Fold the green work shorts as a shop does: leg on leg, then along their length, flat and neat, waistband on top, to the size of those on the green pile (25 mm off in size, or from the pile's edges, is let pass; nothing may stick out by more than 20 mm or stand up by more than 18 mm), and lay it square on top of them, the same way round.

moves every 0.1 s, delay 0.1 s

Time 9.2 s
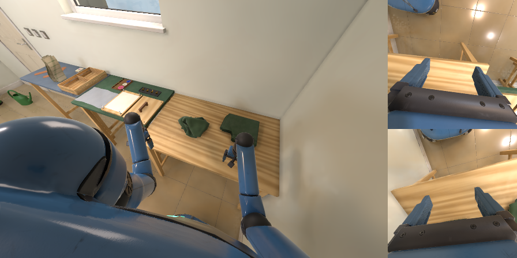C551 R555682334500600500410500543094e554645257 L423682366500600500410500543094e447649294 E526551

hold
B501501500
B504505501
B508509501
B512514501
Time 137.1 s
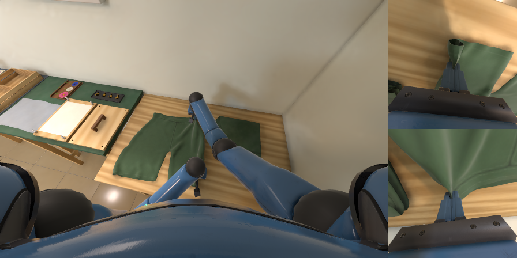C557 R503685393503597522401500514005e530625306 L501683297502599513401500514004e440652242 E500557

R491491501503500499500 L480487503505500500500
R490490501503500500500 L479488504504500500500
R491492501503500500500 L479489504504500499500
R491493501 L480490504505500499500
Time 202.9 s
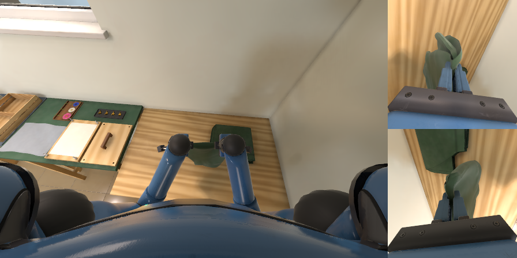C557 R533657326500591542499542409012e558652241 L487657327500591543501458591010e452652251 E500557

B501447483
B500452485
B500456486
B501461487
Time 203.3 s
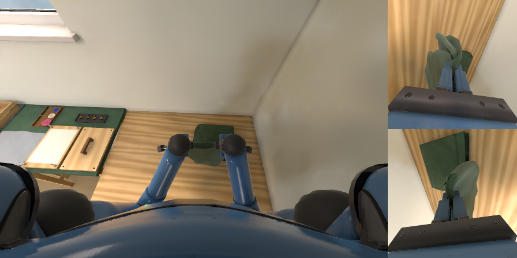C557 R533657326500591542499542409012e556652241 L487657327500591542501458591010e451652251 E500557

R498499499 B501467489
B501475492
B501482494
B501489496
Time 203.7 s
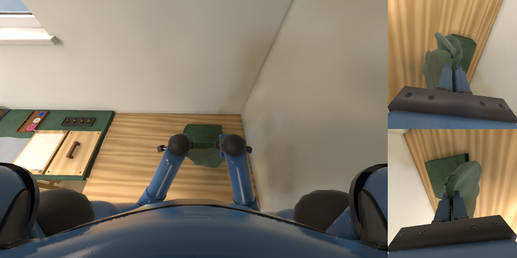C557 R533657326500591542499542409012e554652242 L487657327500591543501457590010e448652251 E500557

hold
hold
hold
hold
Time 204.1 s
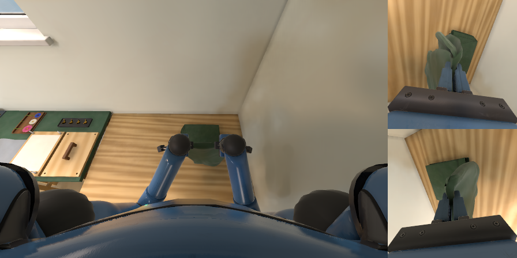C557 R534657326501591542499542409012e555652242 L487657327500591543501457591010e449652251 E500557

hold
hold
hold
hold
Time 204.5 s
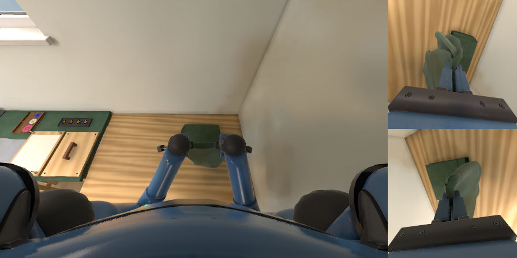C557 R533657326501591542499542409012e555652242 L487657327500591543501457590010e449652251 E500557

hold
hold
hold
hold
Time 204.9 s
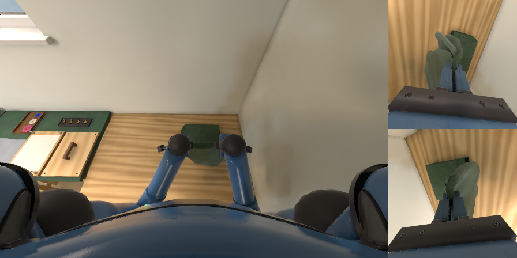C557 R534657326501591542499542409012e555652242 L488657327500591543501457590010e449652251 E500557

hold
hold
hold
hold
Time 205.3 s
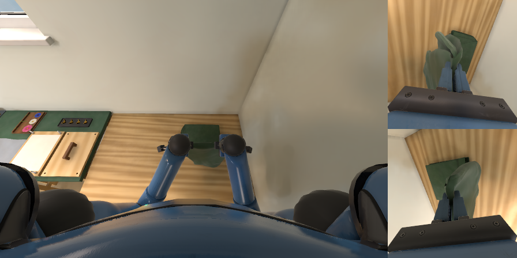C557 R533657326500591542499542409012e555652242 L487657327500591543501457590010e449652251 E500557

hold
hold
hold
hold
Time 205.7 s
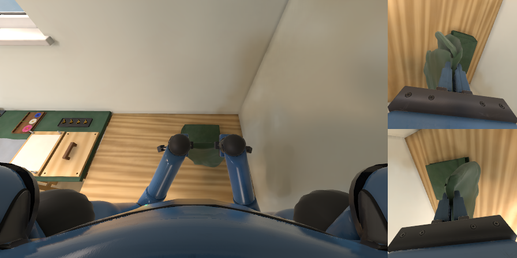C557 R534657326501591542499542409012e555652242 L487657327500591543501457590010e449652251 E500557

hold
hold
hold
hold
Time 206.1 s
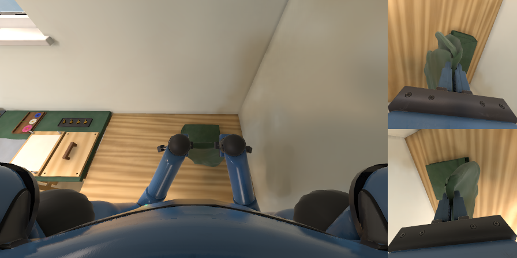C557 R533657326501591542499542409012e555652242 L487657327500591543501457590010e449652251 E500557

hold
hold
hold
R500504501499500500500 L500504501499500500500
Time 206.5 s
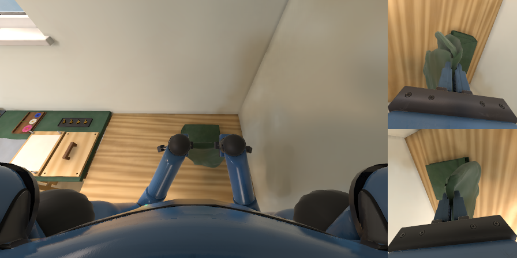C557 R534657326501591542499542409012e555652242 L487657327500591543501457590010e449652251 E500557

R500509502498500500500 L500509502498500500500
R500512503498500500500 L500512503498500500500
R500514504498500500500 L500514504498500500500
R500515505498500500500 L500514505498500500500
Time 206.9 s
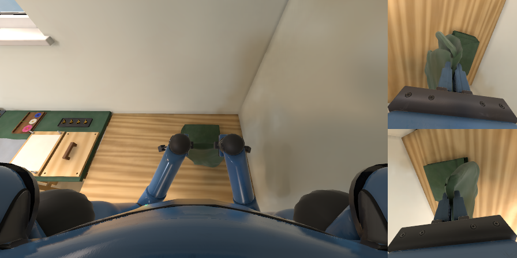C557 R533660327500592540499540408012e555652242 L488660328500591540501460591010e449652251 E500557

R500514506498500500500 L500514506497500499500
R500513507496500500500 L500514508496500500500
R500513510494500500500 L500513510494500500500
R500513513493500500500 L500513513493500500500
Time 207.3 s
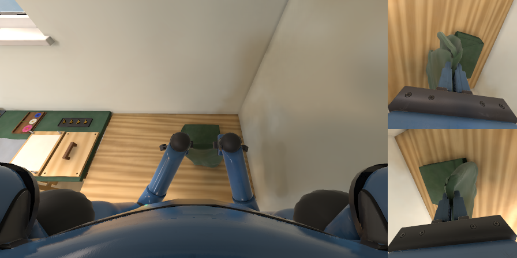C557 R533668331500594534499534406012e554652245 L488668331500594535501465594010e450651253 E500557

R501513516493500500500 L500513516493500500500
R500513517494500500500 L499513517493500500500
R500513518494500500500 L500513517494500500500
R500514518493500500500 L500514518494500500500
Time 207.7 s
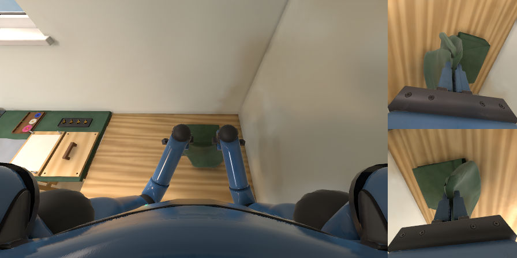C557 R533673337500597526499526403012e552652252 L487673337500597525501475597010e453651259 E500557

R500515518493500500500 L500514518493500500500
R500515519493500500500 L500515519492500500500
R501515521493500500500 L500516521493500500500
R500515522493500500500 L500515522493500500500
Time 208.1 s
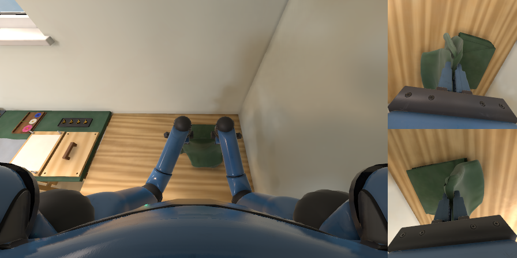C557 R534681346500599513499513401012e549649267 L488681347500599513501487599010e457648271 E500557

R500515522493500500500 L500515522493500500500
R500515524493500500500 L500514524493500500500
R500514525494500500500 L500514525494500500500
R500513526495500500500 L500513526495500500500
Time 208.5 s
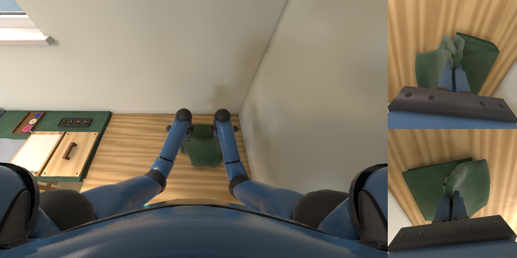C557 R533688357500600502499502400011e547645280 L488688357500600502501498600010e460642284 E500557

R500513526495500500500 L500513526495500500500
R500512525494500500500 L500512525494500500500
R500512523495500500500 L500512523495500500500
R500511520 L499511520
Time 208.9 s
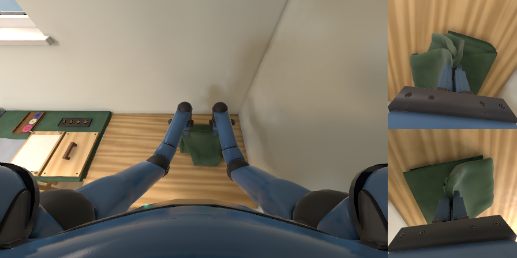C557 R533694368500600492499492400011e546637295 L488694369500600493501507600009e463633299 E500557

R500510518501500500500 L499510518
R500509517502500500500 L500509516502501500500
R500509516503500500500 L500509515
R500509514 L500509514502500500500
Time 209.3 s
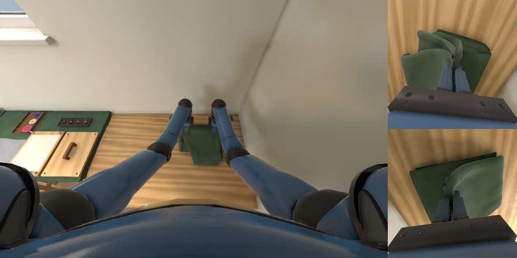C557 R533699375500600492499492400011e545633301 L487699376500600493501507600009e464628305 E500557

R500509513502500500500 L500508514503499500500
R500507512502500500500 L500507512
R500504509502500500500 L500505509502500500500
R500502504 L500502505
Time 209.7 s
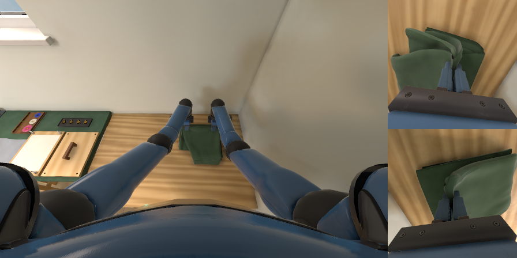C557 R533703382500600495499495400011e545627307 L487703382500600496501504600009e466620312 E500557

R500500501
hold
hold
hold
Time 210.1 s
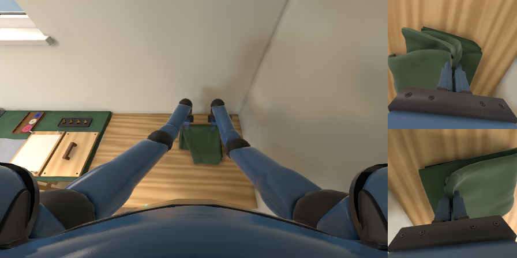C557 R533703383500600496499496400011e545627308 L487703383500600497501503600009e466620312 E500557

R500499500
Re500506498 Le499506498
Re500510497 Le499512496
Re500513497 Le498515496
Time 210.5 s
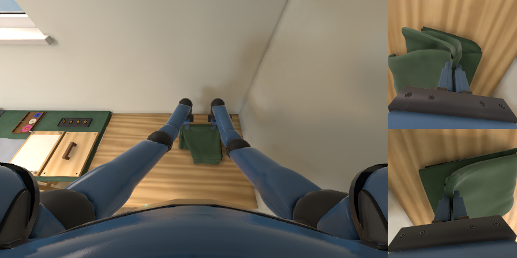C557 R533702382500600496499496400011e545628307 L487702383500600497501503600009e465621311 E500557

Re500514497 Le498516496
Re500516497 L500498500e498518496
Re500518497 Le499520496
R500499500e500519498 Le499521497
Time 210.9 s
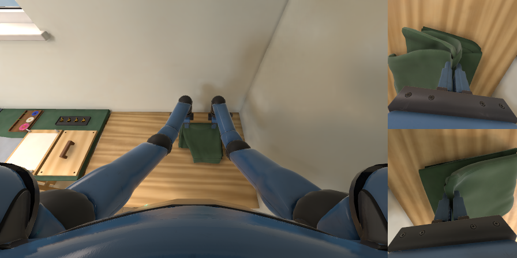C557 R533696383500600496499496400011e545627306 L488696383500600497501503600009e465621310 E500557

Re500520498 Le499522497
R500499500e500521499 Le499522498
Re500521500 Le499522499
Re500521500 Le499521500
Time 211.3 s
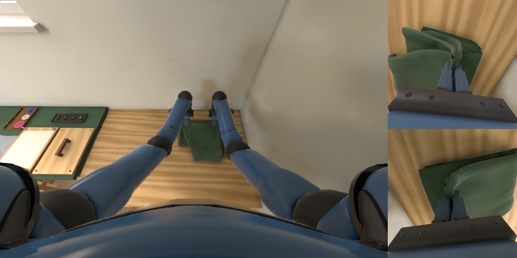C557 R533687382500600496499496400011e545629306 L488687383500600497501503600009e465624309 E500557

Re500520501 Le500521500
Re500520501 Le500520501
Re500519502 Le500519501
Re500518502 L500500500e500518502
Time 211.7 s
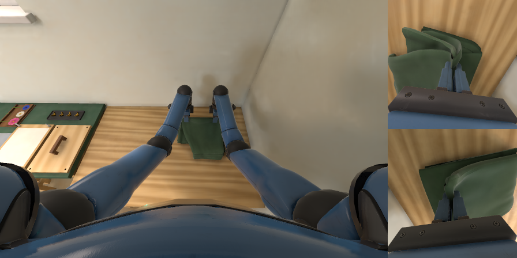C557 R533678382500600496499496400011e545627306 L488678383500600497501503600009e465623309 E500557

Re500516502 Le500516502
R500500500e500514502 Le500514502
Re500513502 Le500512502
Re500511502 Le500511502
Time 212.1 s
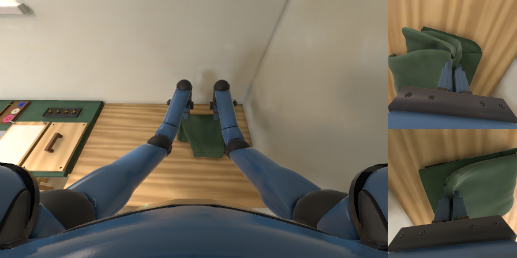C557 R533670382500600496499496400011e545627307 L488670383500600497501503600009e465623309 E500557

Re500509502 Le500509502
hold
Re500504500 Le500504501
L500501499
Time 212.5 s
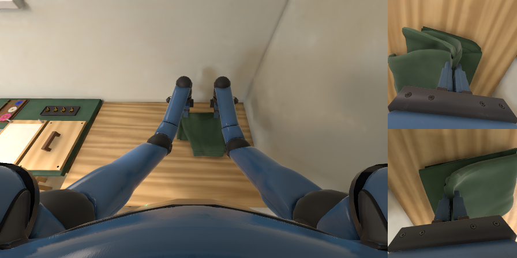C557 R533666383500600496499496400011e545627308 L488666383500600497501503600009e465622310 E500557

L500501499
R500500500
hold
hold
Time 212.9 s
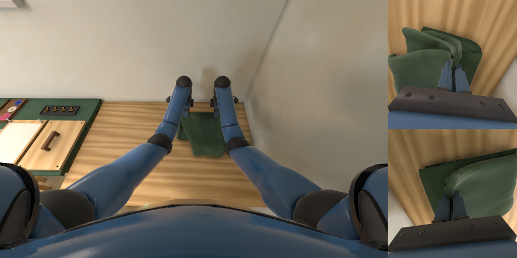C557 R533666383500600496499496400011e545627308 L488666383500600497501503600009e465622310 E500557

R500502504 L500502504
R501505508 L500505508499500500500
R501506511 L500506511
R501507513 L501507513499500499500
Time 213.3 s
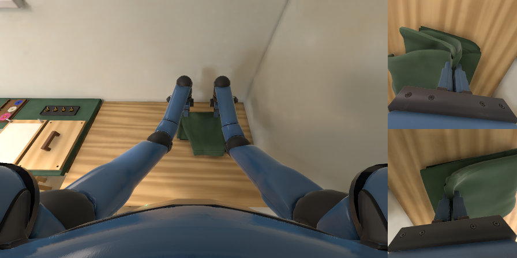C557 R534668386500600496499496400011e545624310 L488668386500600495501505600009e465619313 E500557

R501508513 L501508513
R501507512500500500500 L500507512
R501507510 L500507510
R500506509 L500507508
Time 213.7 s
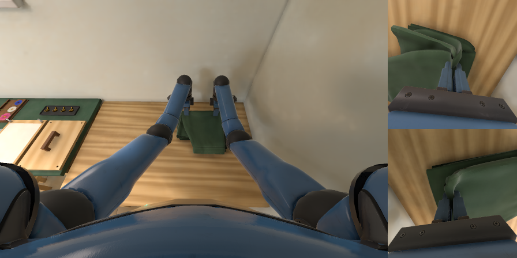C557 R534672391500600495499495400011e544620315 L488672391501600495501505600009e466613318 E500557

R500507507 L500507507
R500507507 L500506508
R500507507 L500507507
R500505506 L500506506
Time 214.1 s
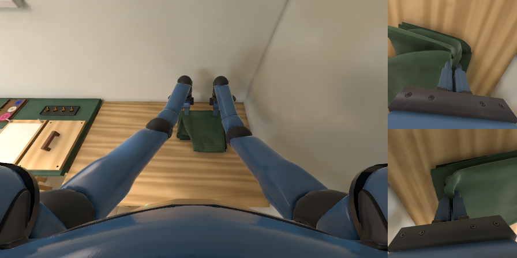C557 R534675394500600495499495400011e544616318 L488675395500600495501505600009e466608321 E500557

R500505505 L500505505
R500504504 L500503503
L500501502
hold
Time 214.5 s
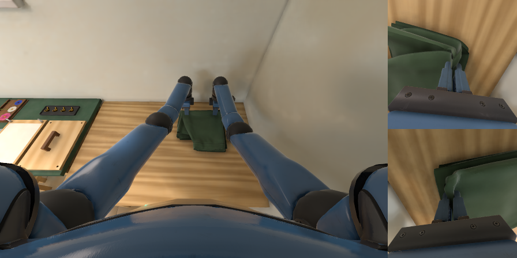C557 R534677396500600495499495400011e544614319 L488677396500600495501505600010e467604323 E500557

hold
L499500499
hold
hold
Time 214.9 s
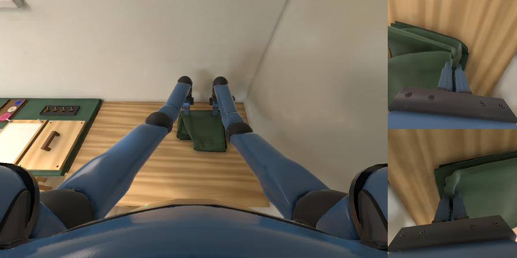C557 R534677396500600495499495400011e544614319 L488677396501600495501505600009e467604323 E500557

L500500500
hold
hold
R500500501
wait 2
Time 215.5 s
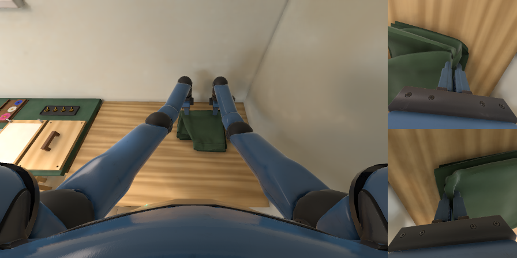C557 R534677396500600495499495400011e544614319 L488677396500600495501505600009e467604323 E500557

hold
R500499500500500500513 L500500500500500500515
hold
hold
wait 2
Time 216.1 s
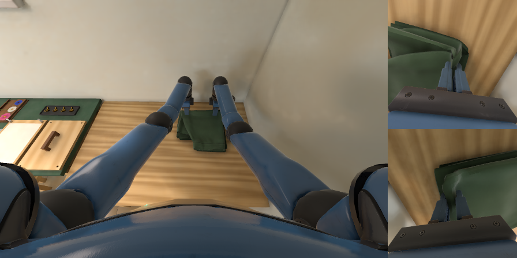C557 R534677396500600495499495400024e544613319 L488677396501600495501505600014e467604323 E500557

hold
R500500501501500500513 L500499501501500500513
R501500503504500500500 L500499503503500500500
R501499506505500500513 L500499505505500500512
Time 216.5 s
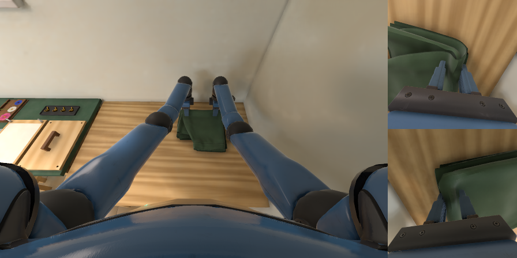C557 R534677396500600497499497400037e544615318 L488677397501600496501504600038e467605322 E500557

R500499507506500500500 L500499506506500500500
R500498508506500500508 L500499507506500500508
R500499506505500500500 L500499507506500500500
R500498507505500500508 L501498507506500500508
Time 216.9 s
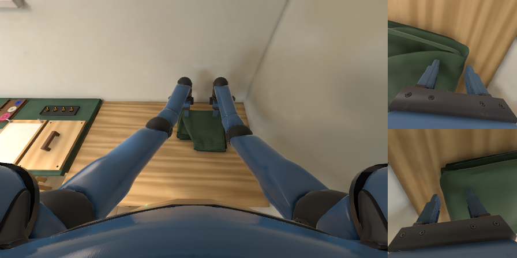C557 R534676400500600505499505400059e544617317 L488676400500600505501495600058e466610320 E500557

R500498507506500500500 L501498507505500500500
R500497506506500500508 L500498506505500500508
R500498505505500500500 L500498505505500500500
R500499503504500500500 L500499503504500500500
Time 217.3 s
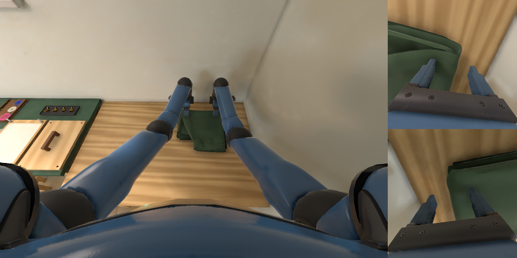C557 R534676402500599513499513401074e545619315 L488676402500599512501488599074e466612318 E500557

hold
L500500500501500500500
R500500500
hold
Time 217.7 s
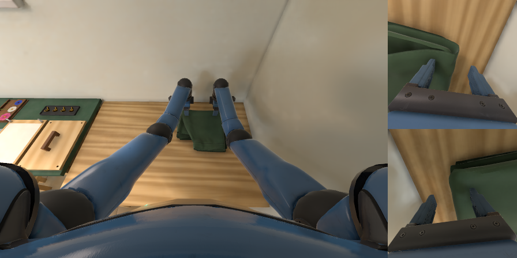C557 R534675403500599516499516401075e545620314 L488675403500599515501484599074e466614317 E500557

R500497499500500500497 L500497499500500500497
R500492498 L500492498
R500488497501500500500 L500487497501500500500
R500485496 L500484496
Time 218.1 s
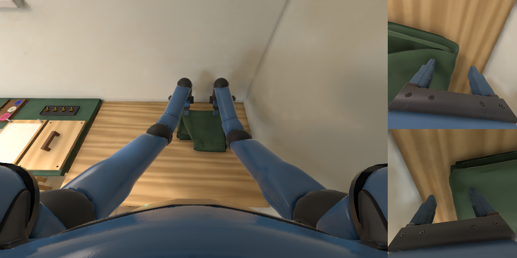C557 R534673403500599516499516401074e545621313 L488673403501599516501484599074e466615316 E500557

R500484494501500500495 L500485495
R500486493 L500487494500500500495
R500490491501500500496 L500490492501500500492
R500493487503500500500 L501492488503500500500
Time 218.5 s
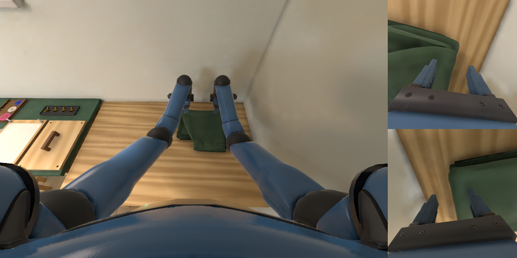C557 R534667400500598518499518402062e545624311 L488667400501599517501483599063e465619313 E500557

R501494481504501500496 L502495480504500500496
R502495473503501500500 L503495473504500500500
R503496466503500500497 L505495466503500500496
R504497461504500500500 L506496461503500500500
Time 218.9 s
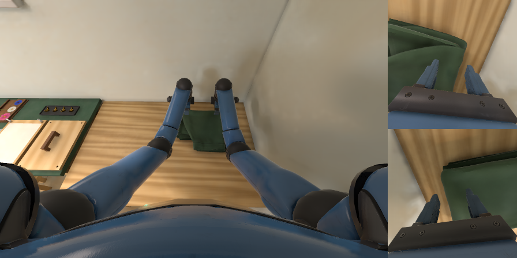C557 R535665392500597523498523403058e545631303 L489665393501597522501478597059e465627305 E500557

R504497458504500500496 L506497458504500500496
R504497456503500499500 L506497456504500500500
R504497456503500499496 L506497456503500500497
R504498457503500500500 L506497457503500500500
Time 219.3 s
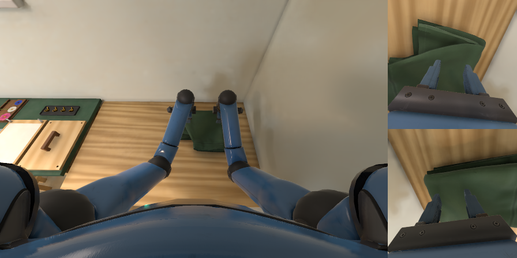C557 R537663374500596529498529404051e547642286 L491663375501596528501472596051e463638290 E500557

R504499459503500500496 L506498459503500500496
R504499462504500500500 L506499462503500500500
R503498468504500500497 L505499468504500500496
R502498476503500500500 L504498475504500500500
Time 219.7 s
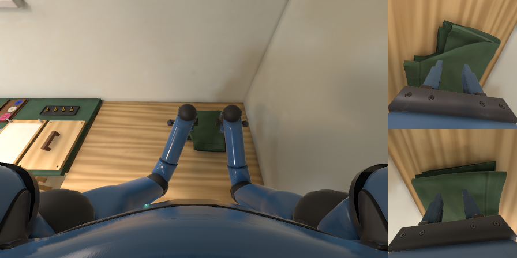C557 R538662356500594535498535406043e550649269 L494662357501594533501467594044e461646275 E500557

R502499484502500500500 L502499484
L501500494
L501500500500500500500
R500501501
